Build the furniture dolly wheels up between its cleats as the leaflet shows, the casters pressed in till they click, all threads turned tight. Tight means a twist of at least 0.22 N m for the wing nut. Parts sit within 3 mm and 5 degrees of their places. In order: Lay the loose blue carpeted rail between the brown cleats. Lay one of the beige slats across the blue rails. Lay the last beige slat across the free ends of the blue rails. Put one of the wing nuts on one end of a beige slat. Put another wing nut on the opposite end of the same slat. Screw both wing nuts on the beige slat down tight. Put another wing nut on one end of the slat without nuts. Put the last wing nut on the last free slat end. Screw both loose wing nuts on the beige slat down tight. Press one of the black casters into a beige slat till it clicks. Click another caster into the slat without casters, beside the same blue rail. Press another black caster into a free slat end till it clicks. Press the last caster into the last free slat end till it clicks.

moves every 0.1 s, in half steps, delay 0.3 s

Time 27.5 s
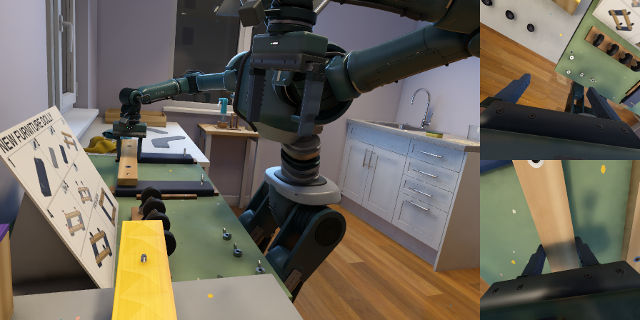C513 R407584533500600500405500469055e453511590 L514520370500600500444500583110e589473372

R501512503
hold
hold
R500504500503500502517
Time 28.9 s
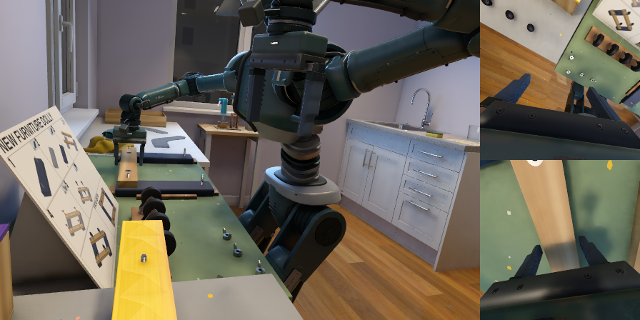C513 R407588533500600499405499469072e453513590 L514520370500600500444500583110e589473372

R475422479501500498504e481476485
R453438460e459482459
R433464444e447496439
R423488437e441502421
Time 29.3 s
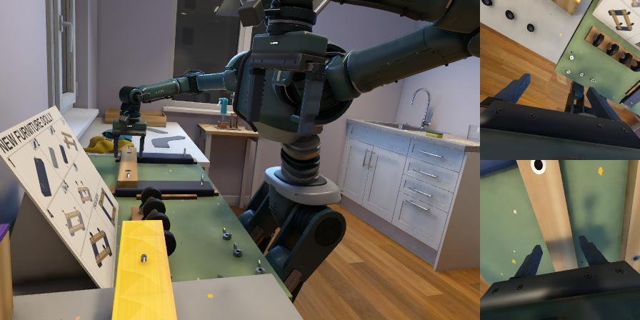C513 R406579532499600499405499470072e453510591 L514520370500600500444500583110e589473372

R420498435
R418504434
R420506435
R424518439
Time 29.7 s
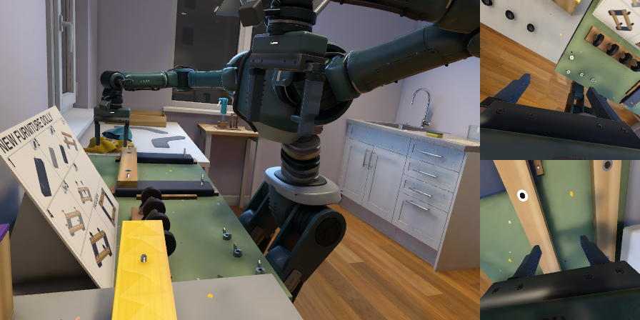C513 R393570522501600499405500470076e442508578 L514520370500600500444500583110e589473372

R433534447501500503500
R452554462
R470564479
R486556492
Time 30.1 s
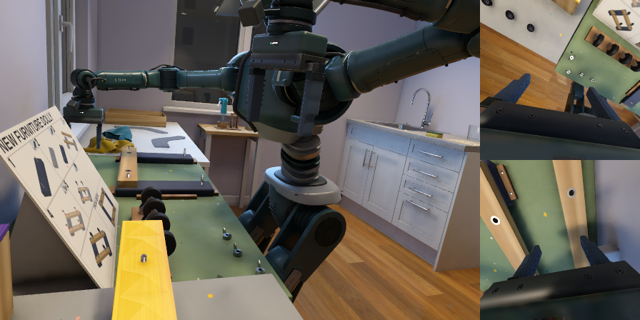C513 R376572508501600499405501470076e432510557 L514520370500600500444500583110e589473372

R497540498
R500522500
hold
hold
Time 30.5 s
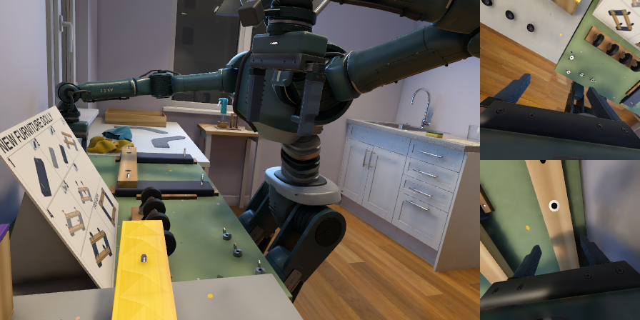C513 R369584502500600500405500470076e431515543 L514520370500600500444500583110e589473372

hold
hold
R497514501
R497528501500498500500
R497538501
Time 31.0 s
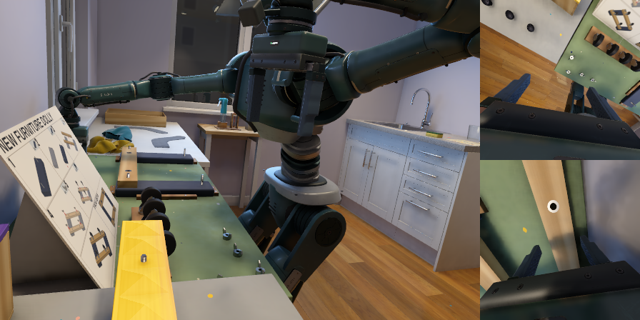C513 R369586502500600500405500470076e431516543 L514520370500600500444500583110e589473372

R498538499
R500532500
R500522500
R500512500
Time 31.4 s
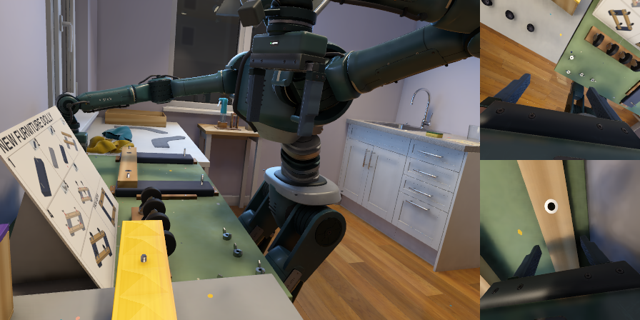C513 R369592502500600500405500469076e431519540 L514520370500600500444500583110e589473372

hold
hold
R500498500500500500468
hold
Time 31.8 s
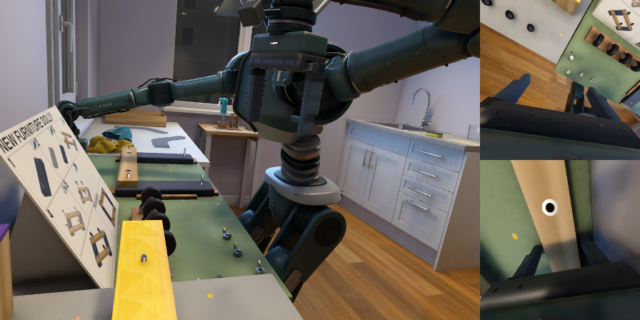C513 R369597502500600500405500469076e432521538 L514520370500600500444500583110e589473372

hold
hold
hold
hold
hold
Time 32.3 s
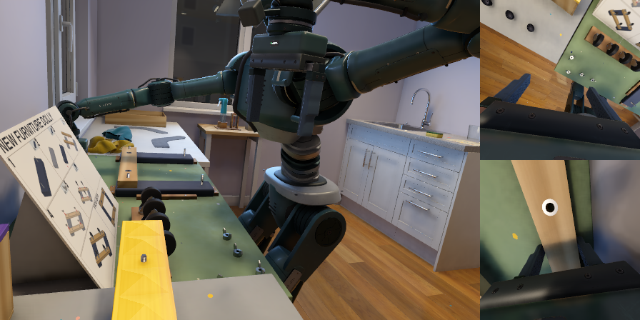C513 R369596502500600500405500469058e432521538 L514520370500600500444500583110e589473372

hold
R500482500
R502462501
R505454503
R515460506
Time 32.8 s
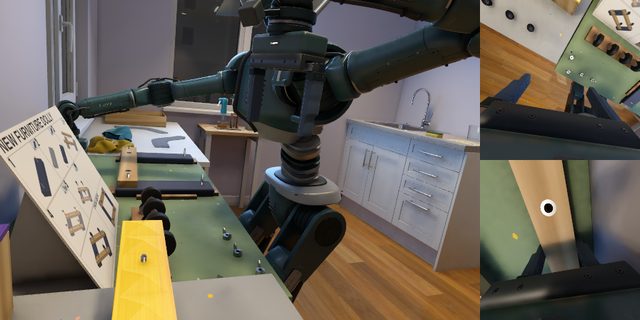C513 R369596502500600500405500469055e432521538 L514520370500600500444500583110e589473372

R531476510
R542488514
R542484514
R533470511
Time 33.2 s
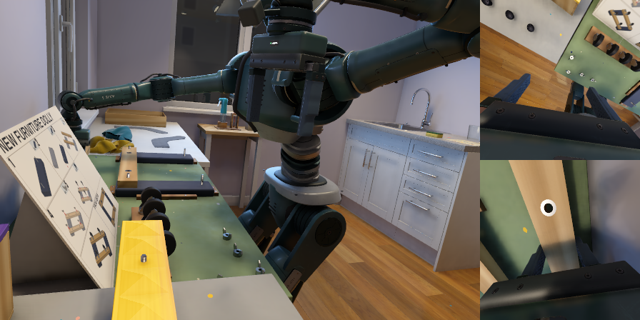C513 R371588503500600499405499469055e431518544 L514520370500600500444500583110e589473372

R518450505
R510434503
R518422505
R530422508
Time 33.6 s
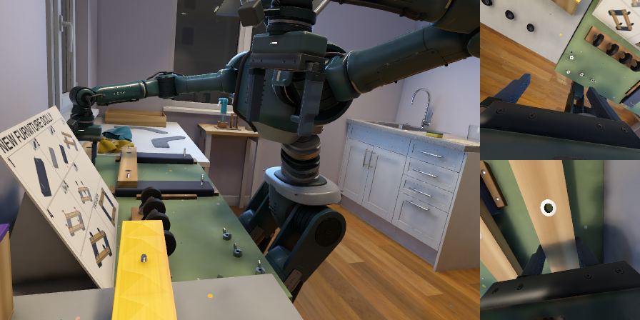C513 R379583506500600499405500469055e433515556 L514520370500600500444500583110e589473372

R547438515
R558458516
R550476514
R532484509
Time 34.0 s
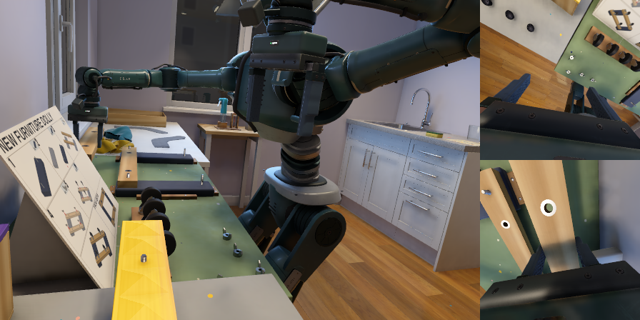C513 R384567507500600499405499469055e434509562 L514520370500600500444500583110e589473372

R514492503
hold
hold
R500500500502502501500 B499500500
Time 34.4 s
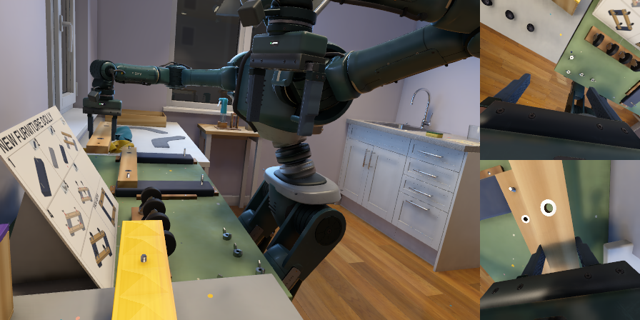C513 R393563509500600499405500469055e437507570 L514520370500600500444500583110e589473372

B493504500
R502498501502500501500 B482511500
B469518500
B459524501
B452528501
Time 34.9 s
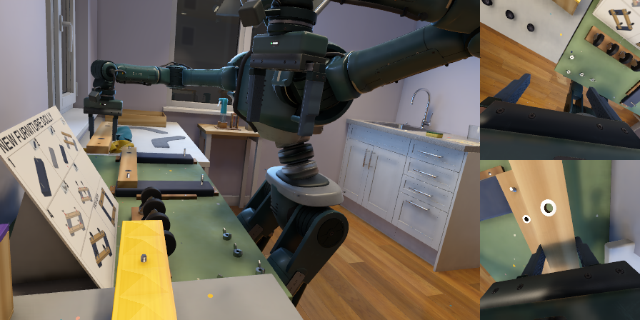C513 R394563509500600499405500470055e439506570 L515520370500600500444500583110e590473372

B449529501
B450529500
R500498500 B455527500
B463522501
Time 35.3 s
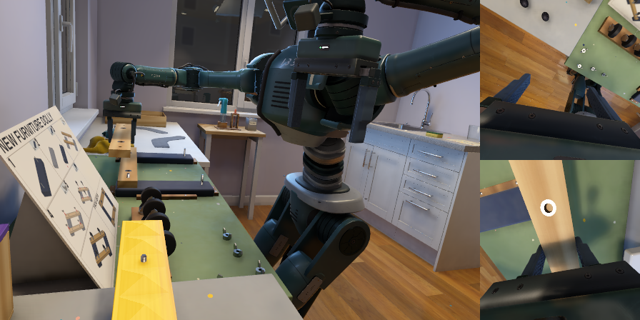C513 R413563505500600500405500469055e457506566 L534520366500600500444500583110e609473368

B473515501
B486508500
hold
hold
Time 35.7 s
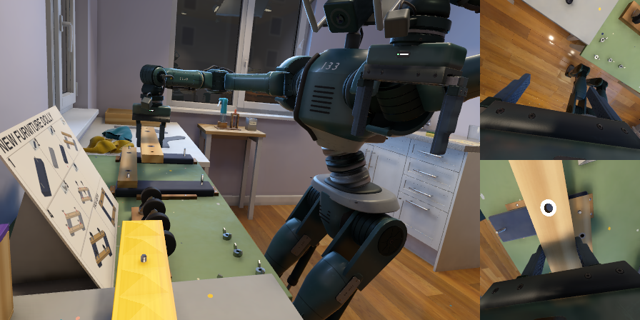C513 R436562499499600500405499469055e480506561 L557520361500600500444500583110e632473363

hold
hold
hold
hold
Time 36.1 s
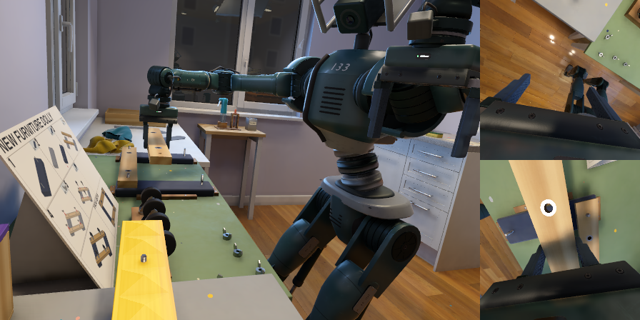C513 R439563499500600500405500469055e483506560 L561520360500600500444500583110e636473362

hold
R514502519
R530506542
R544512565
